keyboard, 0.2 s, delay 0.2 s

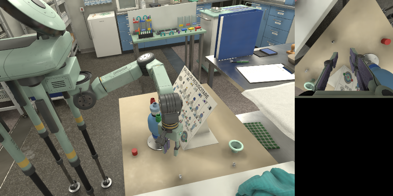R 41 628 514, 0 100 0, -81 0 58, 34. Base. Camera 767, -5 57 82, 100 10 0

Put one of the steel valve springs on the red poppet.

B 22 -8 0.0
